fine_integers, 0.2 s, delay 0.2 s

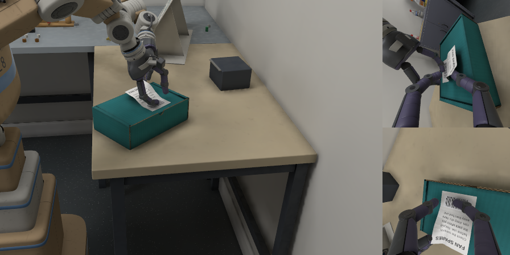R 520 -58 93, 44 12 -89, -64 -65 -41, 28, tips 0 -23 146, 0 21 146. L 486 12 111, -7 -91 -40, -33 40 -85, 16, tips 0 17 146, 0 -16 146. Base. Camera 408 -1116 636, 16 84 -52, 99 -16 5
51987,-5767,9331,-25593,11162,-5295,2770,0,-2332,14601,0,2098,14585,48630,1250,11142,3551,-24199,15548,1622,0,1666,14643,0,-1615,14620,0,0,0

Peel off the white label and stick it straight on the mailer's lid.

51951,-5821,8801,-25613,11163,-5275,4899,0,-2342,14601,0,4147,15035,48543,1401,11210,3547,-24198,15530,1552,0,1569,14576,0,-1628,14616,1,-2,-2
